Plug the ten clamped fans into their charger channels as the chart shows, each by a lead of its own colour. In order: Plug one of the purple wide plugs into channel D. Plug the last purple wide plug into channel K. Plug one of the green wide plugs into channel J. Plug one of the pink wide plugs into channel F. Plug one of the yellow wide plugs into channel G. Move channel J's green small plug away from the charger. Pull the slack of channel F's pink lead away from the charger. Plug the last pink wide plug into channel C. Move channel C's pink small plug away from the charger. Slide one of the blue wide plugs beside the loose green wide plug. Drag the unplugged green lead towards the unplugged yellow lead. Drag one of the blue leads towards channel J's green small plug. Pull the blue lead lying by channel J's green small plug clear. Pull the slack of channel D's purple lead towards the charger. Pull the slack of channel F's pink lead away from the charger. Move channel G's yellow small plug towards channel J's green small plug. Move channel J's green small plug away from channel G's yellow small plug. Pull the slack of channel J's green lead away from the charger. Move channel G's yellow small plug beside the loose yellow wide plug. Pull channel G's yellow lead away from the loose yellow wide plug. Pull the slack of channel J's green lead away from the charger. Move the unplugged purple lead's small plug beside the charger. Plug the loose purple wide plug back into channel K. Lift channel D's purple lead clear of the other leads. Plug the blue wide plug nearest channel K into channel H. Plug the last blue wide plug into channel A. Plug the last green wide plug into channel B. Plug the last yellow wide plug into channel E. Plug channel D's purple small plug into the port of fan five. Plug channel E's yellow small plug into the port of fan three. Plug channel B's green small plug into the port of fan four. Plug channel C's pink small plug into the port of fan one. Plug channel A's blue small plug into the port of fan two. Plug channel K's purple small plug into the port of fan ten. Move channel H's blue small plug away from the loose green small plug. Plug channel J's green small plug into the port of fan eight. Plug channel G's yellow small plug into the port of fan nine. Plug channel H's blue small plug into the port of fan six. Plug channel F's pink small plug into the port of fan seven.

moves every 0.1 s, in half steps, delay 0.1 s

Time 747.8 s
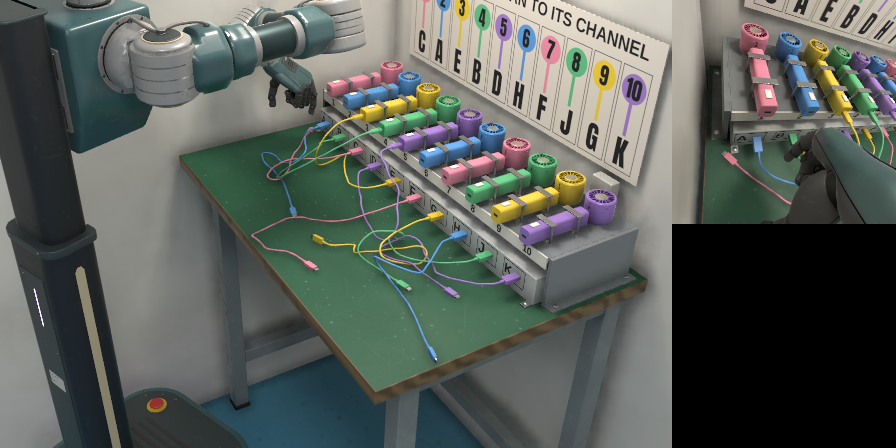C533 R476697671489597521599514491050t515502624i515591626m506544574r490541566l479539559e500622598

R496510507498462499500
R496510507497462497500
R496510507497462497500
R496512507497464497500
R497514509497464497500
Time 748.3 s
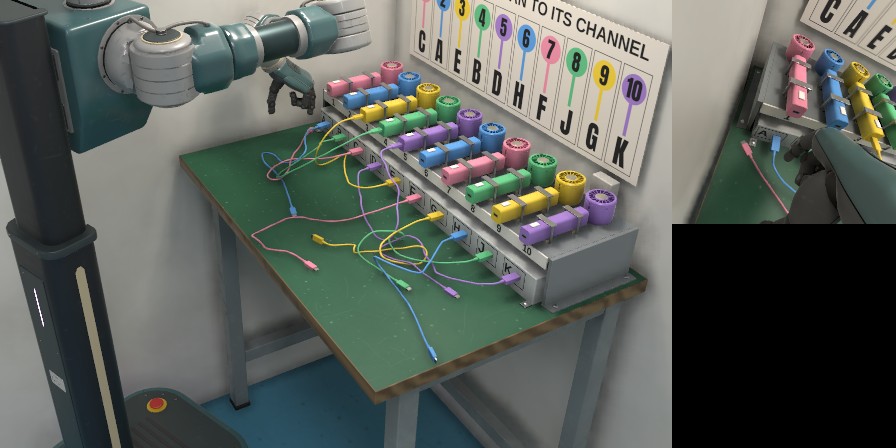C533 R476699673485598513597512521050t515502624i515591626m506544574r490541566l479539559e502621596

R497518511497464497500
R496522516497466497500
R497526518496468495500
R496526520496470495500
R495524518496472495500
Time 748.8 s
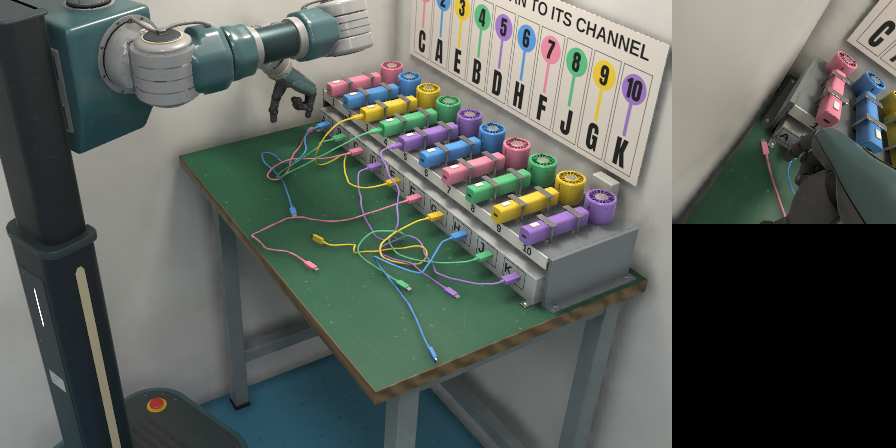C533 R476705676485599504585510552050t515502624i515591626m506544574r490541566l479539559e503623595

R497516511499482496500
hold
hold
hold
hold
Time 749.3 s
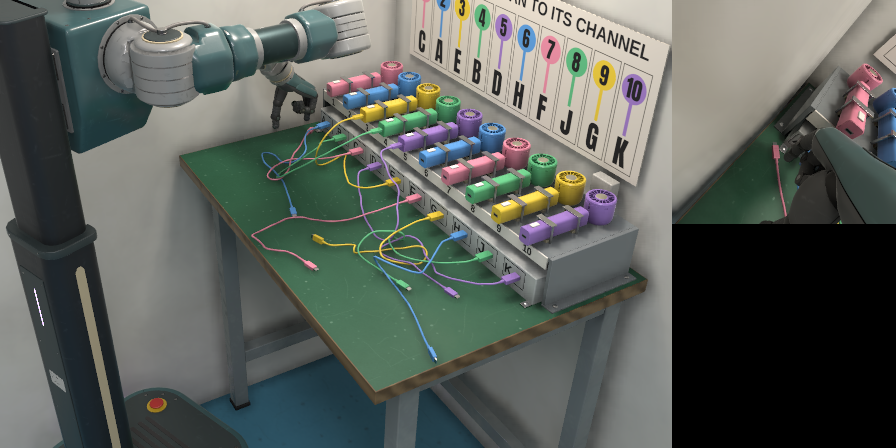C533 R475708678487599501577509563050t515502624i515591626m506544574r490541566l479539559e502624597

hold
R498500501
hold
R498500501
R498500501
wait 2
R504514499498498501500
R511530497498498499500
R511536497
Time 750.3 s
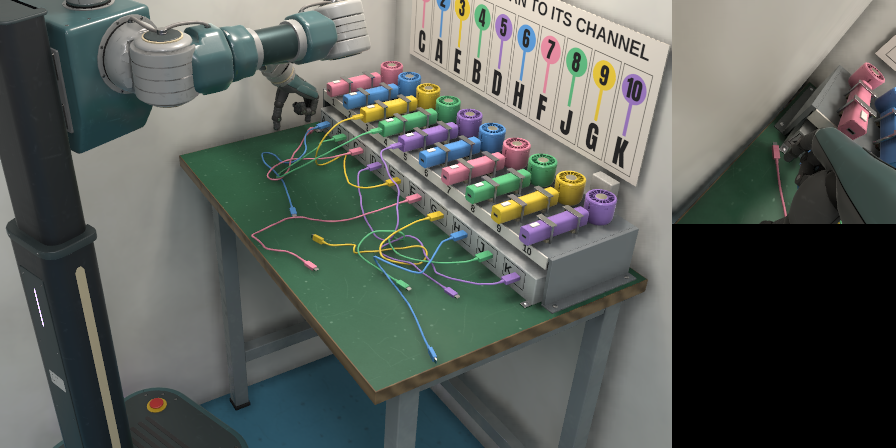C533 R476710678487599500577510563050t515502624i515591626m506544574r490541566l479539559e502625597

R508530498
R499524498
R495520497
R486514496502500501500
R478506496503500503500
